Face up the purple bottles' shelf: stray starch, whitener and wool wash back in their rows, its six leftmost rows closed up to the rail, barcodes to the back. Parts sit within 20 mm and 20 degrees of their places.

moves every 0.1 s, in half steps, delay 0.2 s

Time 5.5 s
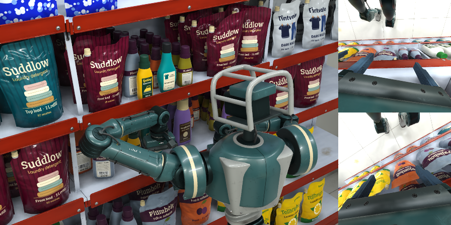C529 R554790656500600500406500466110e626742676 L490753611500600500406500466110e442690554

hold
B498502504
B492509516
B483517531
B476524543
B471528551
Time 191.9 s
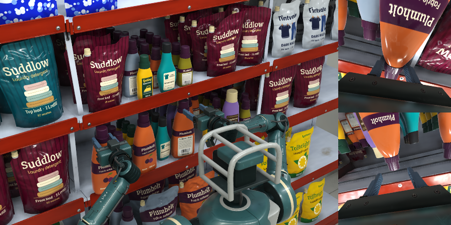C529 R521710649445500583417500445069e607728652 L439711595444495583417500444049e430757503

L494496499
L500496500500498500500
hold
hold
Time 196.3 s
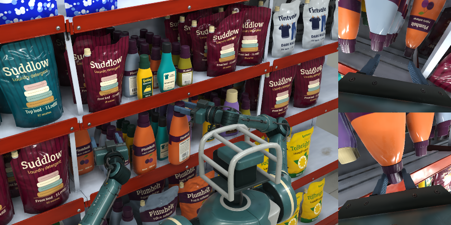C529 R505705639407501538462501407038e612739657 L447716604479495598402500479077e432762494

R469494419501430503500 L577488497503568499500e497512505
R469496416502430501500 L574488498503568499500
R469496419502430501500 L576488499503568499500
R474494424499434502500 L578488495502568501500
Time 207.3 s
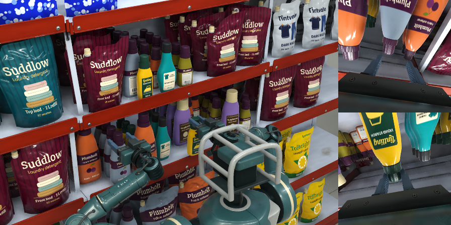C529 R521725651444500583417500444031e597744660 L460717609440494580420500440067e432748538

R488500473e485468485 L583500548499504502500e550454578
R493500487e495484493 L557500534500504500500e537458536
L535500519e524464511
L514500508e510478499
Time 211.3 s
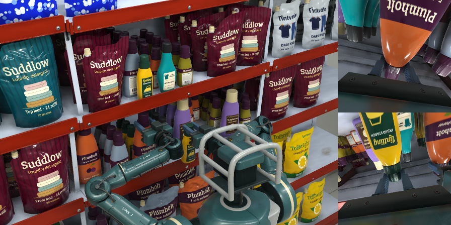C529 R517725641443500582418500443031e592736656 L474717636443495582418500443049e441739555

R499498497 L515470481
R486498497500498500500e499486493 L523480462
R468498496e494472485 L531488444
R442498493e469468481 L523492430
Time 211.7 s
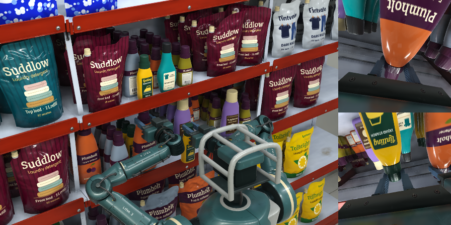C529 R516725641443500582418500443031e593734655 L475712633443496582418500443049e443736554

R418500491500498500500e443478480 L502496426
R396500490500496500500e423490478 L467498427
R387500490e416496474 L438498429
R385500489502496501500e415502471 L413496429
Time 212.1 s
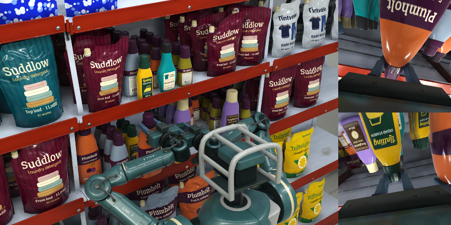C529 R502725640442501582418500442031e582729651 L478712619443496582418500443049e439735547

R389500489e422504468 L401496427
R406500492500496500500e434504470 L398496428502500501500
R426498493e450504475 L405498429
R450500495 L418496438
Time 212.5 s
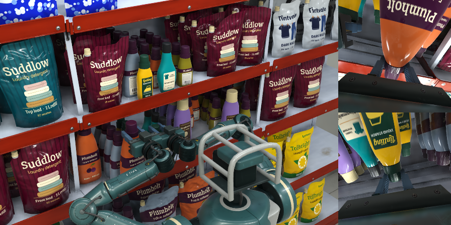C529 R478725639441500581419500441031e565729644 L459712604443496582418500443049e430747521

R470500497 L434496450
L457494467
R498498499 L475494479
L489496491
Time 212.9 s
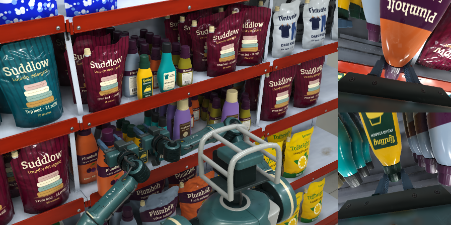C529 R468725638440500580420500440031e560730641 L442712592443495582418500443049e431757500

hold
hold
L503496499
L503496499502500501500
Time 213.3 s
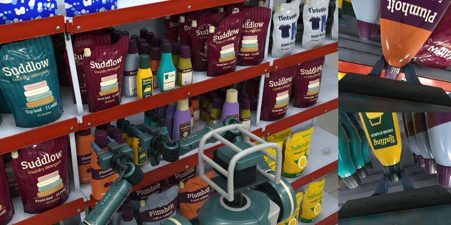C529 R468725638440500580420500440031e560730641 L440712590443495582418500443049e431758498

hold
hold
hold
R500500504 L495496509502506501500
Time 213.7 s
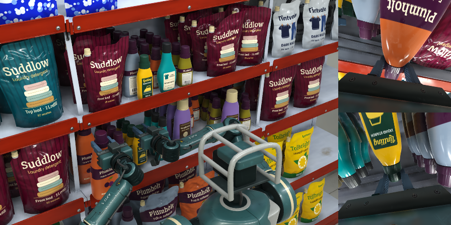C529 R468725638440500580420500440031e560730641 L440712590443495582418500443049e431758498

R496500511 L487494523502510501500
R491506516502500501500 L470494545502512501500
R490514517 L462496561502514501500
R491520516 L462498561
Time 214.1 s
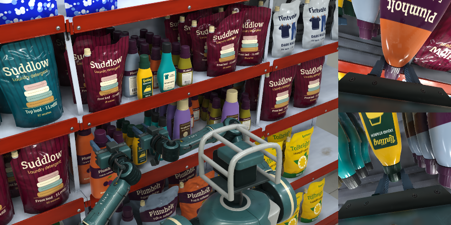C529 R468726639440500580420500440031e560731642 L438711594447495585415500447049e431759499

R494522510 L469502547e494500524
R500520504 L483512527
R502514501 L494522511
R501510498 L499524502500502500500
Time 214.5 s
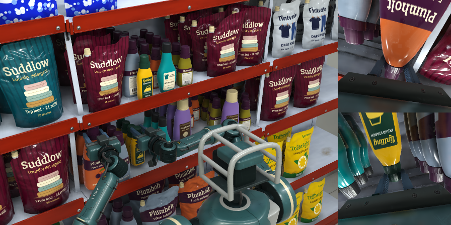C529 R466730642440500580420500440031e559734643 L430712606452495587413500452049e430760503

R501508498 L501514498
L503506499
R502502501500500500531 L503502499500500500518
hold
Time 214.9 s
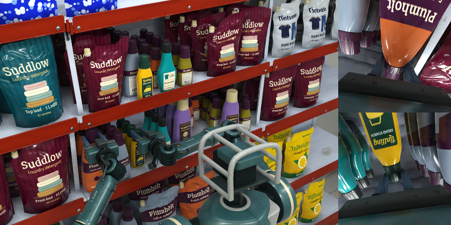C529 R466732642440499580420500440031e559734644 L430717606452494588412500452049e430762500

hold
hold
hold
hold
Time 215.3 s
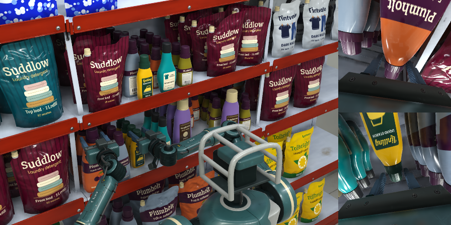C529 R466733642440499580420500440059e559735644 L430717606452494588412500452067e430762500

hold
hold
R509498487e504490497 L509500487
R523498474e506486497 L522500469
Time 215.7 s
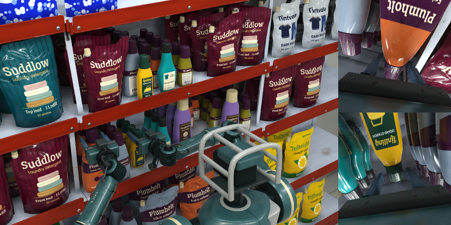C529 R466733642440499580420500440062e559735644 L430717606452495588412500452067e430762500

R547494464e515486502 L543498451
R566490468500502500500e526484507 L560500446500500500508
R583486491500504500500e546484516 L571500466
R594482516500506500500e565488527 L578502495498502499500
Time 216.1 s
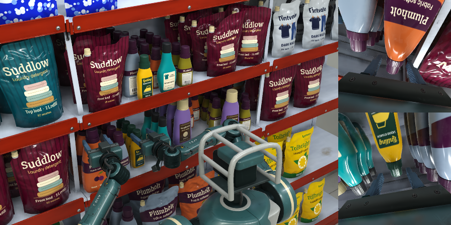C529 R473732637440499580420500440062e563732644 L436717599452495588412500452067e432761494

R607478538498508499500e585494536 L592504537498506499500
R613472549499508502500e602498538 L602504563497506501500
R616472555499508502500e612504532 L609502576497506501500
R618474556500508500500e618510526 L610502579498506499500e515438655
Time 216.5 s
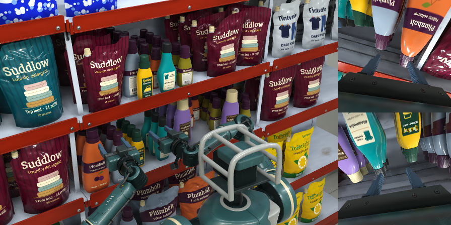C529 R494728640443500582418500443062e580730651 L454718600455495589411501454075e429755512

R617472553500508500500e623516518 L610504579498506499500e533438646
R615472552500508500500e625522510 L612504578498506499500e550444637
R615474552498508499500e626530499 L612504578497508501500e564450629
R615474552500508500500e627538490 L612502578497508501500e572458618
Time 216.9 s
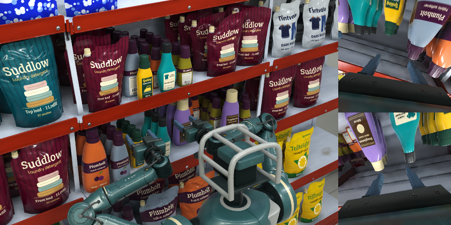C529 R518722652447499585415500447062e606733655 L477718617458497591409500458075e435742544

R616474551500508500500e624544479 L609504579498506499500e581464606
R616474551500508500500e619550470 L609504581498506499500e586472596
R613474551500508500500 L603504587498508499500e585482581
R610474549500508500500 L594504595498508499500e582490571
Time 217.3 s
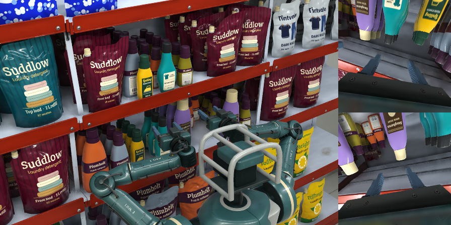C529 R543716663452500588412500452062e633743651 L501719634462498593407500462075e452734567

R596478542500506500500 L572504609498506499500e574500560
R577482534500504500500 L551502615500506500500e562508548
R553488525500504500500 L521502607e542514535
R531492515 L498500590500504500500e526516523
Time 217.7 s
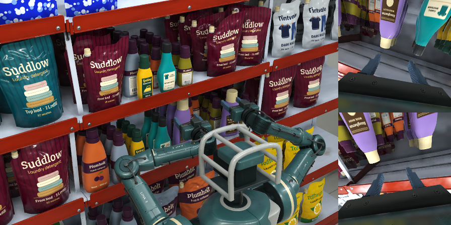C529 R565711673456499590410500456062e650753643 L519720655466500594406500466075e469733580

R513496505 L488500562e513512514
L488500539
L492500518
hold
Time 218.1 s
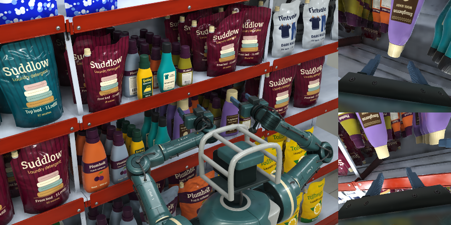C529 R571710676457500590410500457062e653755640 L520720672467500595405500467075e473736584

hold
hold
hold
hold
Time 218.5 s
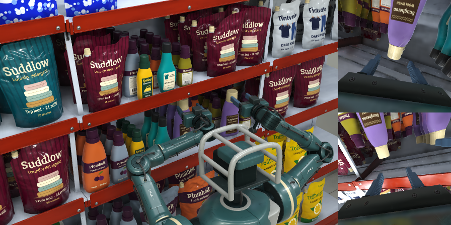C529 R571710675458500591409500458062e653755640 L520721673468500595405500468075e473736584

R499502502
hold
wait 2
L495498513
L491498529
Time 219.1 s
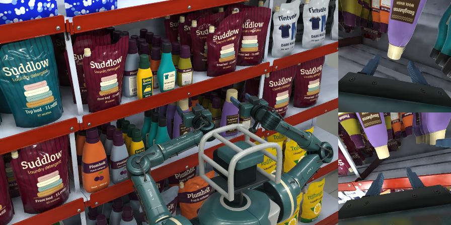C529 R571710676458500591409500458062e653755640 L520721673468500595405500468075e473736584

L485500544
L480500553
L482500549
L487500541e515500506
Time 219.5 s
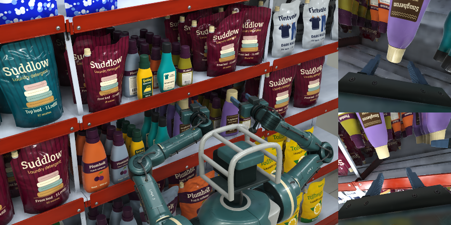C529 R571710676458500591409500458062e653755640 L517720682468500595405500468075e475738586

L490500526
L494500515
L498500508
hold
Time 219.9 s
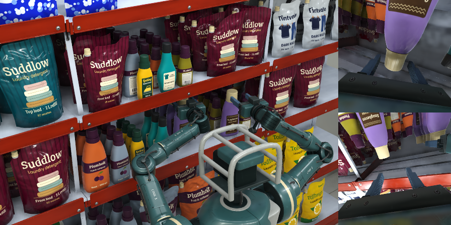C529 R571710676458500591409500458062e653755641 L514720688468500595405500468075e477738587

hold
L498500499500500500460
L498500499500500500460
L500500500500500500460
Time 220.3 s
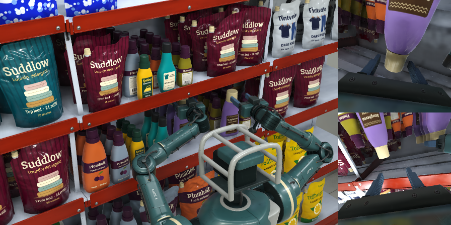C529 R571710676457499591409500457062e653755641 L514720688468500595405500468074e477738587

L500500500500500500460
L500500500500500500460
L500500500500500500460
L500500500500500500490
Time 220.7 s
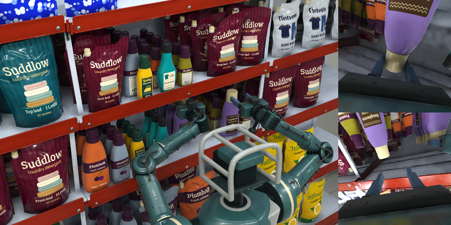C529 R571710676458500591409500458062e653755641 L514720688468500595405500468046e477738587

L500500500500500500490
L498500499500500500490
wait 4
R486502501 L502488497
R468504505501498498500 L505476487
R442508509501496498500 L514464462
R422512514500494500513 L520464438
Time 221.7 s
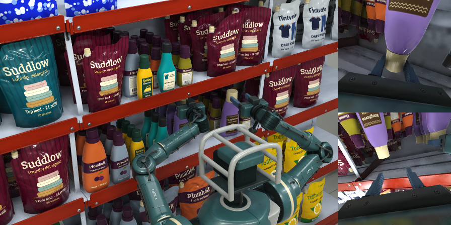C529 R569710676457499590410500457062e651754642 L515719688468501595405500468046e477737587

R400516516500492500500 L527474419e482472479
R390518517500490500500 L523486410e479476477
R385520518500490500500 L507492408e467484473
R386520519500490500500 L482496412e452492467
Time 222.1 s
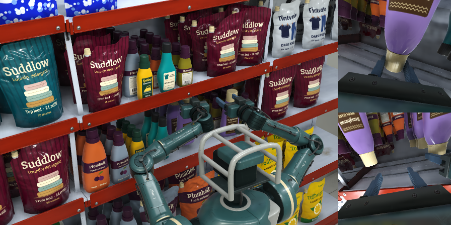C529 R551713679453500588412500453075e638749650 L519714674468500595405500468046e474733582

R389518519500490500500 L447496414e431498455
R396516518500490500500 L422496413e416508442
R413514513500492500500 L405496420e408518431
R430514511500494500500 L398498425e412526424
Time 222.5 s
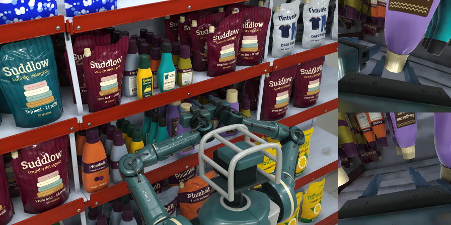C529 R527717684447500585415500447075e621746657 L513713656468500595405500468046e460732573

R455508507 L398498428e417528415
R473504503500498500500 L404498431e426530411
R488500500 L416496442e443530418
L432496453e456528430
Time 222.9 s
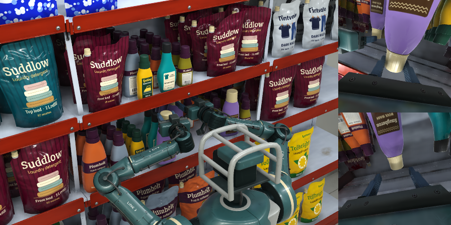C529 R513720686444500583417500444075e612746659 L491713640468500595405500468046e442738556

L454496468
L472496480
L489498491
L497498498
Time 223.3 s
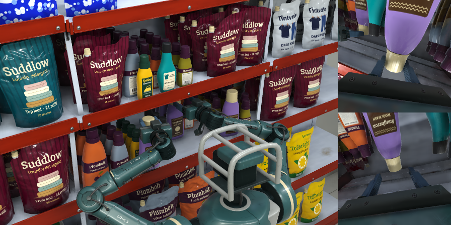C529 R512720686443500582418500443075e612746659 L478713631468500595405500468046e435743544

hold
hold
hold
hold
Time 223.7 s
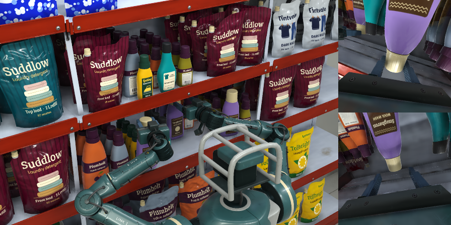C529 R512720686443500582418500443075e612746659 L477713630468500595405500468046e435743544

hold
R503500499
hold
hold
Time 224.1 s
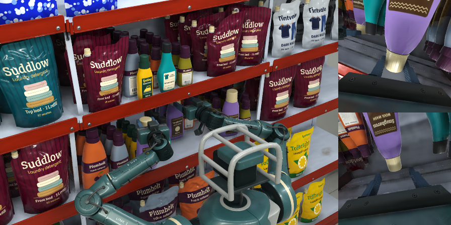C529 R512720686443500583417500443075e612746659 L477713630468500595405500468046e435743544

hold
R491500511 L499500506
R484500525502498501500 L497502514
R473502540e485502503 L494512519
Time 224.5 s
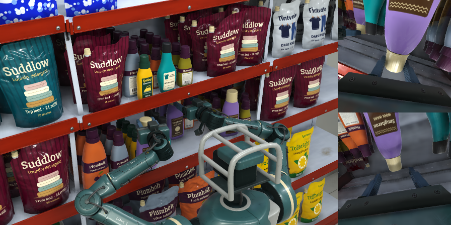C529 R513720686443500582418500443075e611746659 L477713630468500595405500468046e435743544

R467502548e477500504 L495520518
R467500543 L497524510
R476500535 L498522503
R485498524 L499516502
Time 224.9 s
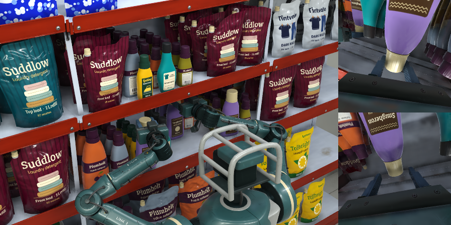C529 R506720695443500582418500443075e607747660 L476717634468500595405500468046e435746545

R491498513 L500508500
R495500504
R499500502
hold
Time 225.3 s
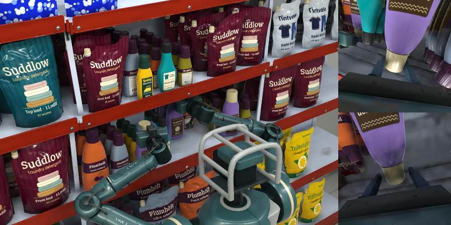C529 R503720699443500582418500443075e605747661 L476720634468500595405500468046e434747545

R500500500500500500460 L500502500500500500519
R500500500500500500460
R500500500500500500460
R500500500500500500460
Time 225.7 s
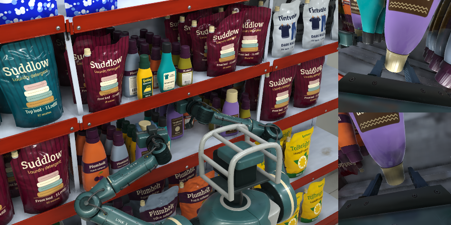C529 R503720699443499582418500443063e605747661 L476720634468500595405500468057e434748545

R500500500500500500460
R500500500500500500490
R502500501500500500490
R502500501500500500490
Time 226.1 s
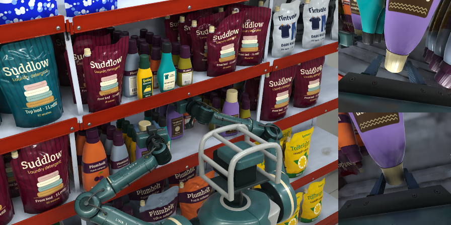C529 R503720699443499582418500443047e605747661 L476720634468500595405500468065e434748545

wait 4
R500500500
hold
L502500501
hold
hold
hold
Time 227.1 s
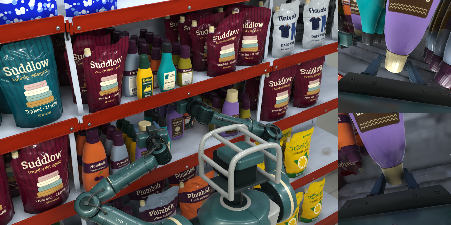C529 R503720699443499582418500443047e605747661 L476720634468500595405500468065e434748545

R505486496 L508500486
R509472487 L517502469
R526460462 L534502450e504482493
R543462435e531476490 L550502443500500500510e512470502
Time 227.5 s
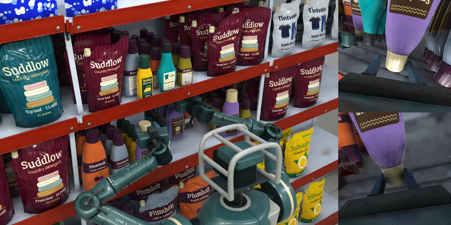C529 R504718699443500582418500443047e605746660 L478720632468500595405500468065e434747545

R561474422e545480488 L569504463e526462531
R573484422e553488486 L582508493e541458562
R592492437499504502500e568498485 L594512532e563458589
R613492453501508503500e582506479 L603514557e583462603
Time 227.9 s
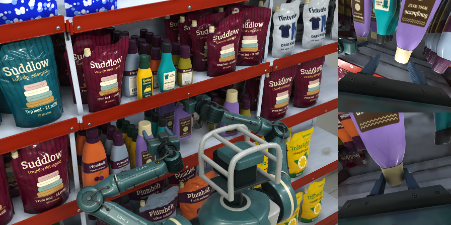C529 R515713684443500582418501443047e614743658 L491721624468500595405500468075e439740551

R627490472502512501500e593516472 L607514571500498500500e592468601
R631488486502512501500e596524466 L605514579e596478592
R632488493502512501500e597532460 L591512587e591488575
R628488496502512501500e591536455 L574512598e580500562
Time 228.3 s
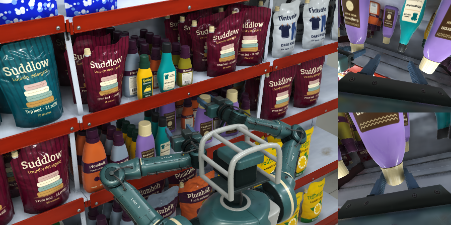C529 R541712677449500586414500449047e633746652 L514724638467500595405500467075e458733572

R611490497500512500500e577536456 L546512608e561512547
R591492498500510500500 L516510612e541518534
R560494499 L479506616e517526523
R537494500502504501500 L454502616e503526515
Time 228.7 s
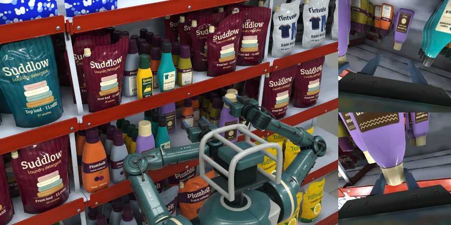C529 R565710676456501590410500456047e649753643 L525727660467500594406500467075e472734583

R516496500 L434500615e497526510
L426498605e495524509
L430498589e498520508
L441498573e504518509
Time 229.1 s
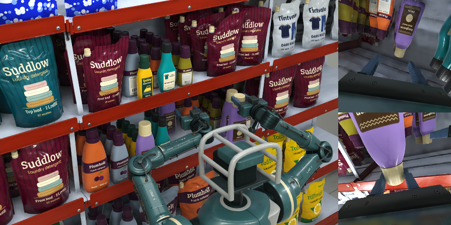C529 R570710676457500590410500457047e652755641 L514727685467500594406500467075e474739586

L459500550e504510505
L472500530e503506504
L484496512
hold
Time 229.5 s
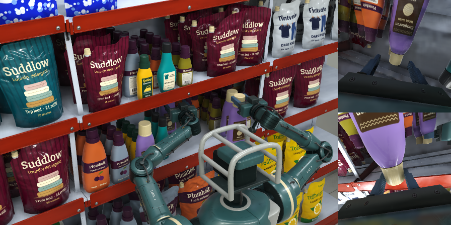C529 R570710676457500590410500457047e652755641 L505727696467500595405500467075e475741588

hold
L498500499
hold
hold
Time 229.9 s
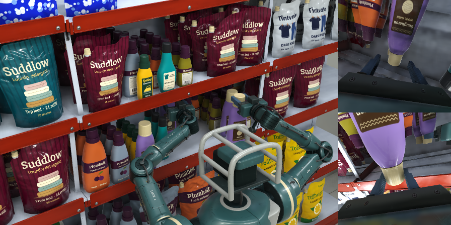C529 R570710676457500590410500457047e652755641 L505727697468500595405500468075e475742588

L491500511
L484500525501500498500
L479502543
L476502551
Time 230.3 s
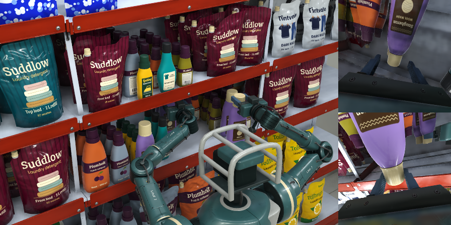C529 R570710676457500590410500457047e652755641 L503727700467500595405500467075e476743588

L477502549500502500500
L483500539
L490498526
L496498516
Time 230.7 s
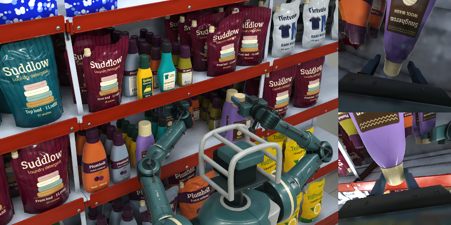C529 R570710676457500590410500457047e652755641 L498728710468500595405501468075e483745592

hold
hold
L498498499
L498500499500500500460
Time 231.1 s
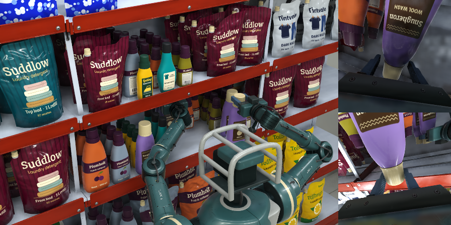C529 R570710676457500590410500457047e652755641 L498728712468500595405501468075e486745593

L500500500500500500460
L500500500500500500460
L500498500500500500460
L501498498500500500460
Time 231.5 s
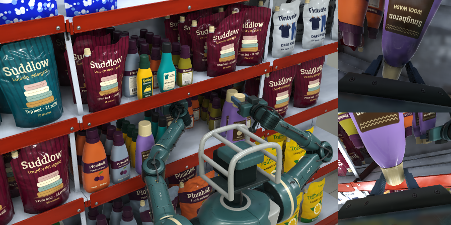C529 R570710676457500590410500457047e652755641 L498728712468500595405501468054e486745593

L499500497502500501490
L498500499502500501490
L498500499500500500490
hold
